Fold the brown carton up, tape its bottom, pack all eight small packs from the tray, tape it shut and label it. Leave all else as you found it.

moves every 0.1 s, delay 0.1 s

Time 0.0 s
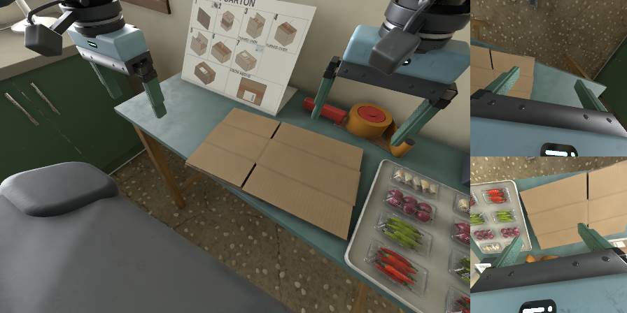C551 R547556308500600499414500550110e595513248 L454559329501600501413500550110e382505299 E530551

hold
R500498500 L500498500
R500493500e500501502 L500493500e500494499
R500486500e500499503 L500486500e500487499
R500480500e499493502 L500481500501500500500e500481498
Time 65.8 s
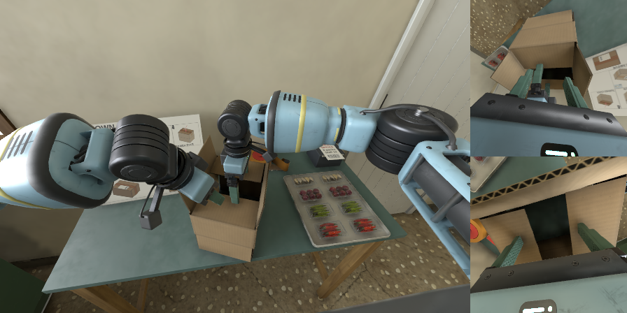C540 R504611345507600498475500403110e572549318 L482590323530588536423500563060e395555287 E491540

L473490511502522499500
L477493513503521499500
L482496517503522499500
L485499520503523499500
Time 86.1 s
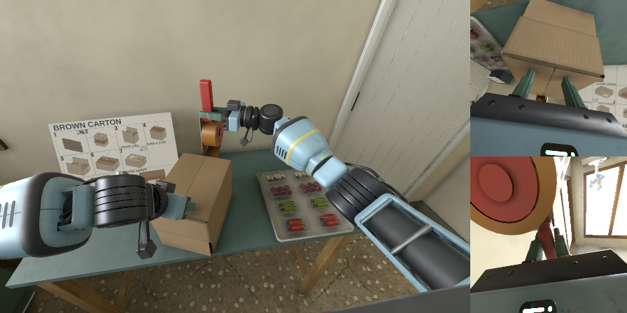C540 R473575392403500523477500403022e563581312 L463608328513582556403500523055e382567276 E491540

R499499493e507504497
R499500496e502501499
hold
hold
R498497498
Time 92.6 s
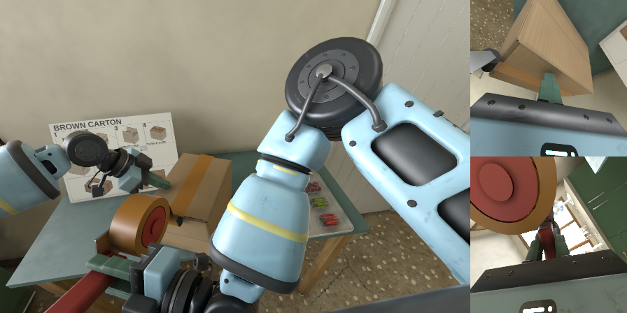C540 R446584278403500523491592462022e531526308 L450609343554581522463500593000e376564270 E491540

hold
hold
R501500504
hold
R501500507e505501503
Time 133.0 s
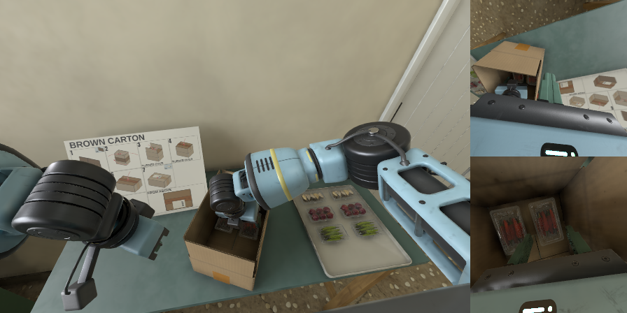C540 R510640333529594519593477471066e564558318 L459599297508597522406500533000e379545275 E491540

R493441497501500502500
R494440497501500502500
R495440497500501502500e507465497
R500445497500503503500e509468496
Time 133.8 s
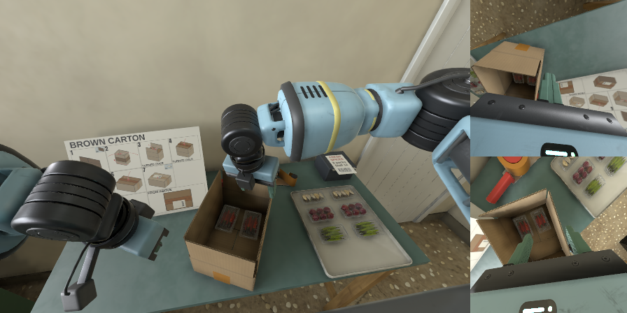C540 R518600331523596517588487454066e579535316 L459599296508597522406501533000e379545275 E491540

R555502499499523506500
R555505499499523506500e555506476
R554511499500523505500e550508473
R551518499500522505500e545513472
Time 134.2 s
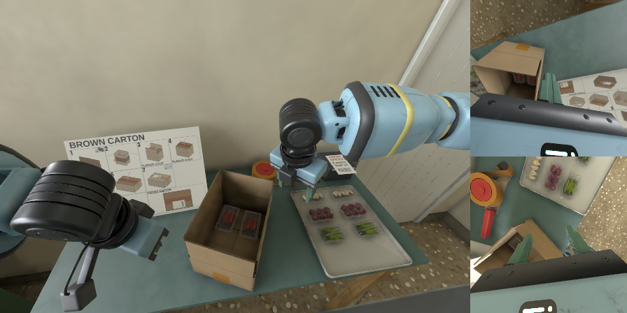C540 R542601331519598509567494426066e603537307 L459599296508597522406501533000e378545275 E491540

R548527499499520505500e541516471
R546534499499519505500
R545537500500519504500
R546541500500520504500
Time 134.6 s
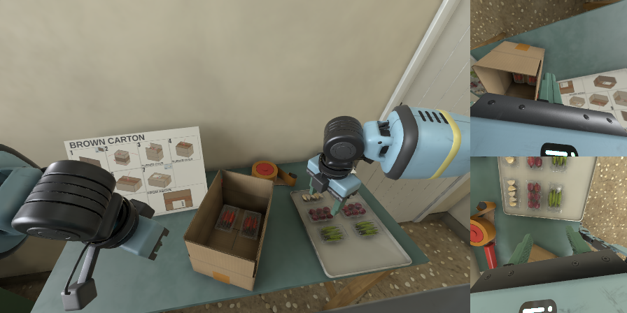C540 R560612331514599504545497411066e621544294 L459599297508597522406501533000e378545275 E491540

R546543500500520505500
R542540499501518505500
R526524499501510502500
R508507500500503500500
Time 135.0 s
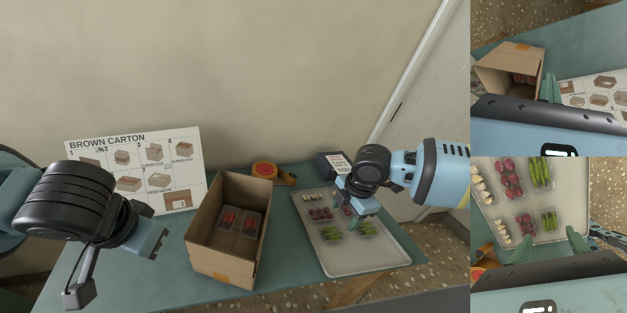C540 R581631330507600501515500401066e632552282 L459599297508597522406500533000e378545275 E491540

hold
R499500500500500500500
R500500500
R500503500
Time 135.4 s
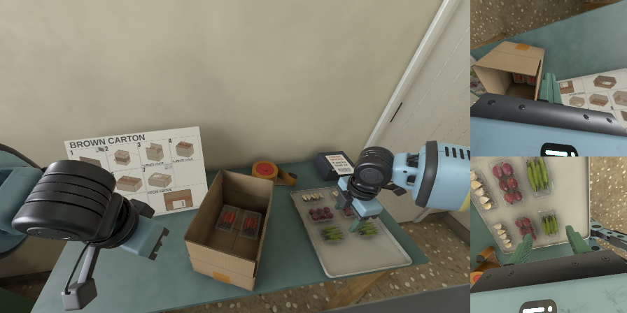C540 R582632330507600501514500401066e633553281 L459599297508597522406501533000e379545275 E491540

R499518500
R498533500e493506510
R498537500e492509510
R499533501e493511508
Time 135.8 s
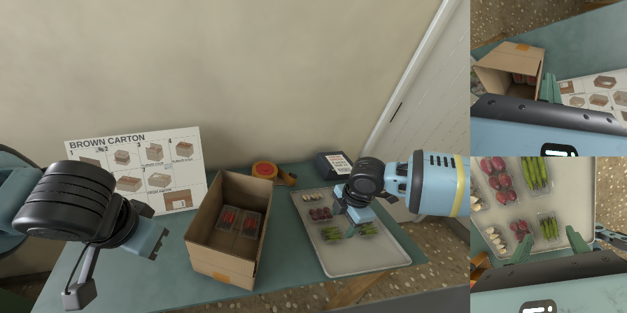C540 R582641330507600500514499401066e631554283 L459599297508597522406501533000e379545275 E491540

R500528500
R500522499500501500489
R500512500
hold
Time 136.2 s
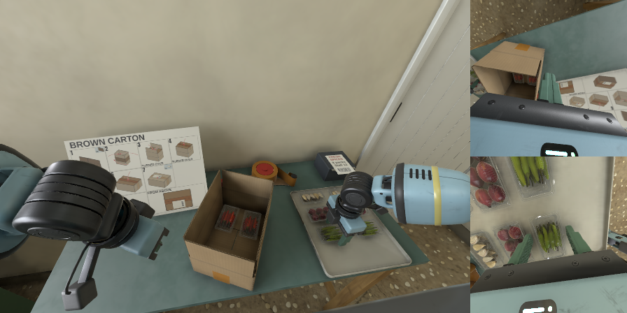C540 R581653330507600500513499401060e628559286 L459599297508597522406500533000e378545275 E491540

hold
R500499500
R500487500
R500472500
R498455500501499500500
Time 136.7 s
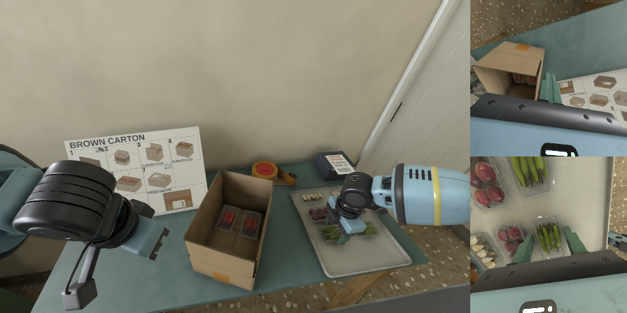C540 R581651330507600500513499401058e629558285 L459599297508597522406501533000e378545275 E491540

R495444499500498500500
R483443499500494501500e503481498
R470448497501489501500e496482507
R458453496502485501500e489484515
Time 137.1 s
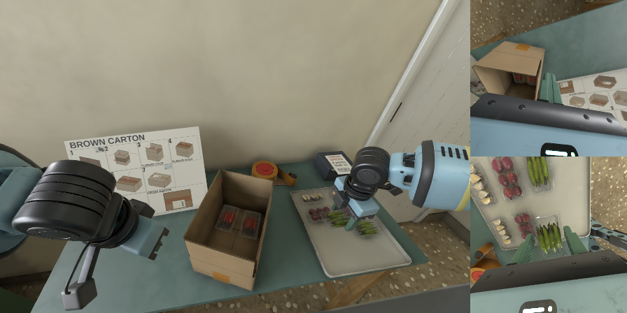C540 R578628330506600502517501402058e632551282 L459599297508597522406500533000e378545275 E491540

R450456496502482502500e482483522
R447461495502481502500
R445465495502480502500
R444472495502479502500
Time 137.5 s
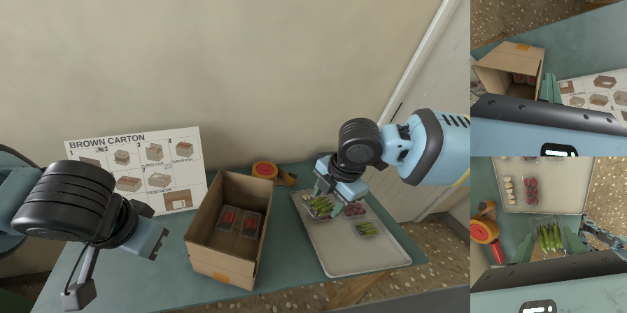C540 R558609328503600506542505409058e625544291 L459599296508597522406500533000e379545275 E491540

R441480495502479502500e463487530
R438489495503478503500e458490530
R434495494503476503500e454494529
R434500493503476503500e450499527
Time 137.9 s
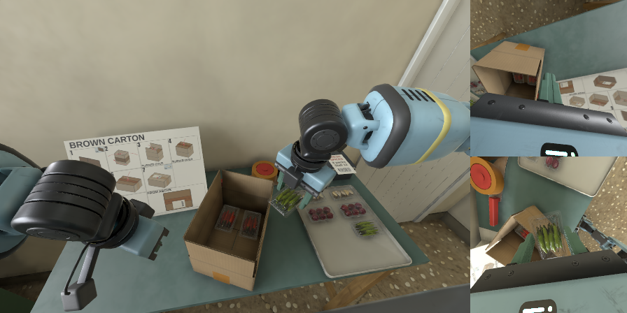C540 R532600326497599510569510428058e609539304 L459599297508597522406500533000e379545275 E491540

R433500494503476503500e448500523
R434502494503476503500e446502519
R438502494503478503500e450502514
R462502496502486502500
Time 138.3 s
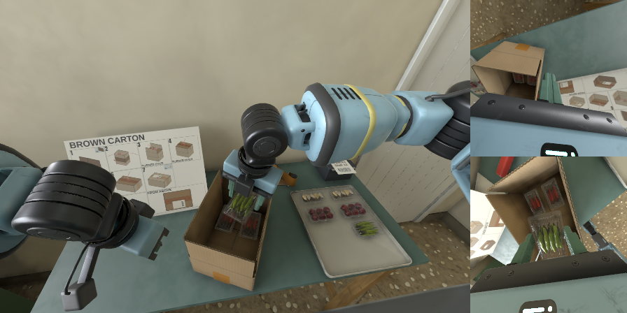C540 R502600323489599512590515458058e586538315 L459599297508597522406500533000e379545275 E491540

R487500499
hold
R502500500500500501500
R500505500
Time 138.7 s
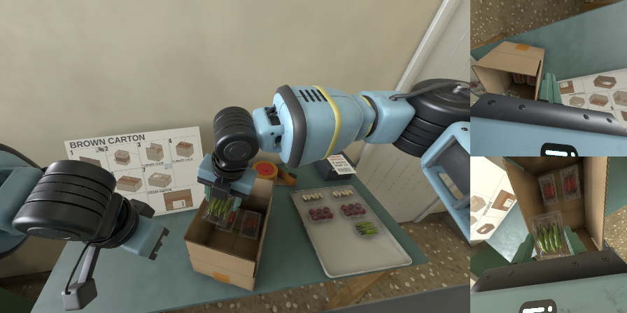C540 R492600322486598512594517470058e577539317 L459599297508597522406500533000e378545275 E491540

R497526499500500501500
R496548498501500502500
R495558498501500503500
R495558498501500503500e494532501
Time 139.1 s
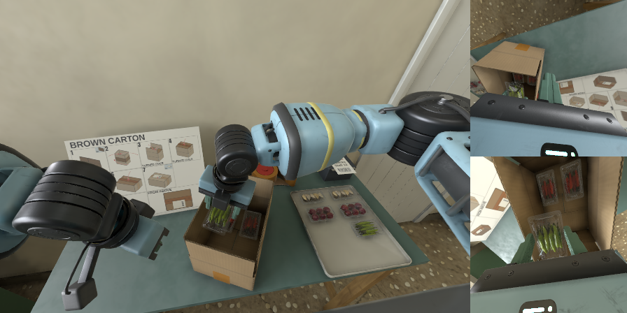C540 R492611321484598512594519470058e577546317 L459599297508597522406501533000e379545275 E491540

R495556497501501502500e493530500
R495552497501501502500e493531498
R495546498501500502500e494529497
R496539499501500502500e494524497
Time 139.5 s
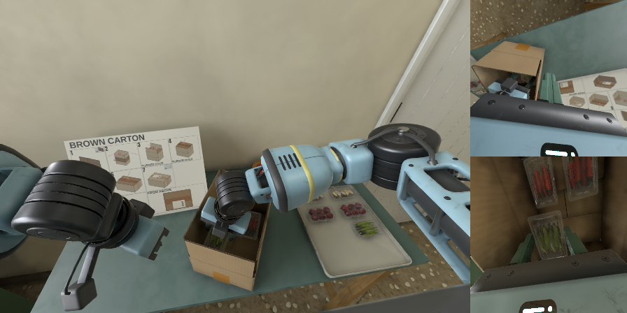C540 R489636320481597513593522470058e574560317 L459599297508597522406500533000e379545275 E491540

R497530499
R498519499500500501508
R499509500
hold
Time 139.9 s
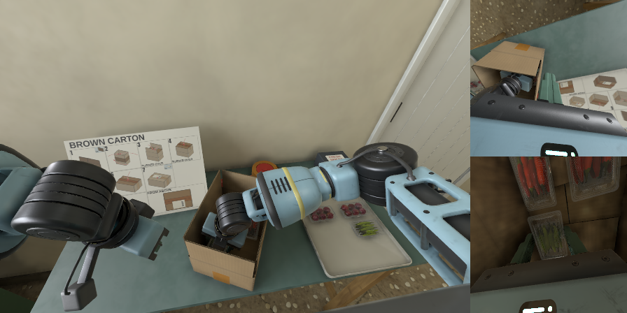C540 R488649319479597514592524470059e571568316 L459599297508597522406500533000e379545275 E491540

hold
R501497500
R502484500500500499500
R504467501
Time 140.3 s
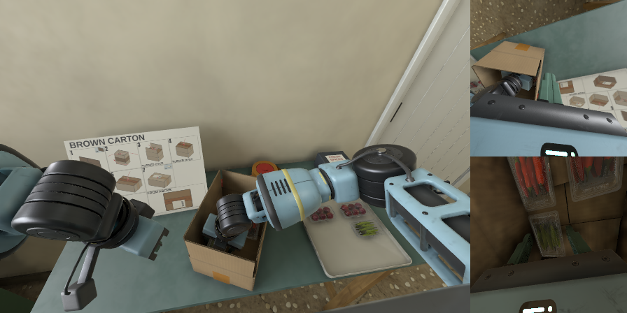C540 R488650319479597514592525470066e572568316 L459599297508597522406500533000e378545275 E491540

R505452502500500498500
R506444502499500497500
R507439503e508460502
R508438503499500498500
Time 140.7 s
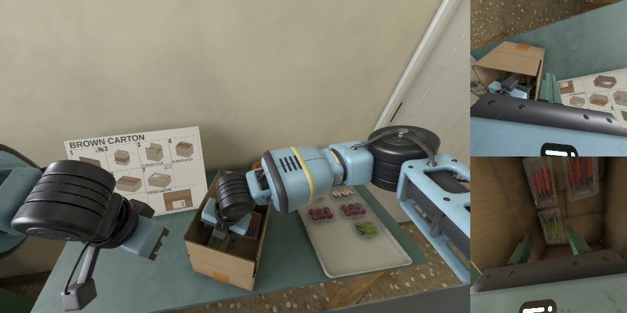C540 R490630320481597514593522470066e575557317 L459599297508597522406500533000e378545275 E491540

R510439503498501497500
R516445503498502497500
R533464504498507498500
R551484506498513498500e544489486
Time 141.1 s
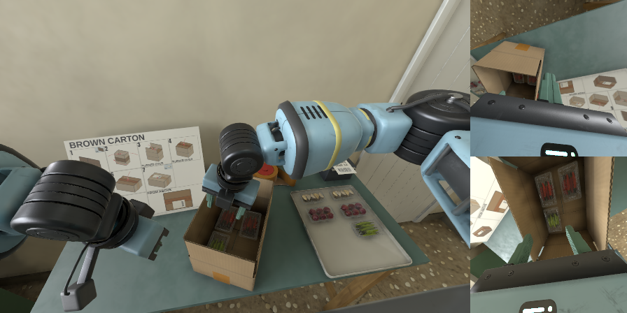C540 R495604322485598512593518468066e580541316 L459599296508597522406501533000e379545275 E491540

R562495507497517498500e551495481
R565498508497517498500e553499476
R566501507497517498500e552502472
R565500507498517497500
